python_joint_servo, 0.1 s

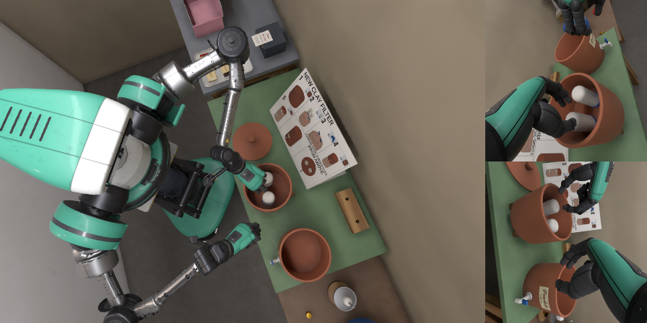R joints 51 51 -49 124 61 -62 -32, 473 -79 243, 49 -6 -87, 13 99 1, 29, tips 15 25 125, 23 68 125, 6 69 125, -10 40 66, -22 39 60. L joints 111 54 -115 138 44 -68 71, 412 111 223, 12 16 -98, -92 38 -5, 29, tips 14 -25 124, 23 -69 125, 6 -69 126, -10 -40 67, -21 -39 60. Torso joints 277. Base. Camera 501 -15 1191, -16 19 -97, 93 37 -9
right.servo_j([0.898, 0.887, -0.861, 2.158, 1.070, -1.073, -0.553])
right.gripper.move(0.029)
right.move_thumb(0.015, 0.025, 0.125)
right.move_index(0.023, 0.068, 0.125)
right.move_middle(0.006, 0.069, 0.125)
right.move_ring(-0.010, 0.040, 0.066)
right.move_little(-0.022, 0.039, 0.060)
left.servo_j([1.940, 0.949, -2.012, 2.408, 0.774, -1.180, 1.231])
left.gripper.move(0.029)
left.move_thumb(0.014, -0.025, 0.124)
left.move_index(0.023, -0.069, 0.125)
left.move_middle(0.006, -0.069, 0.126)
left.move_ring(-0.010, -0.040, 0.067)
left.move_little(-0.021, -0.039, 0.060)
torso.move(0.277)
base.move(0.000, 0.000, 0.000)

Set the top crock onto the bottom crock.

right.servo_j([0.908, 0.813, -0.903, 2.181, 0.956, -1.117, -0.454])
right.gripper.move(0.030)
right.move_thumb(0.015, 0.024, 0.125)
right.move_index(0.023, 0.069, 0.125)
right.move_ring(-0.011, 0.040, 0.066)
right.move_little(-0.021, 0.039, 0.060)
left.servo_j([1.967, 1.045, -2.044, 2.393, 0.804, -1.033, 0.979])
left.move_thumb(0.015, -0.025, 0.124)
left.move_middle(0.006, -0.070, 0.126)
left.move_little(-0.021, -0.039, 0.059)
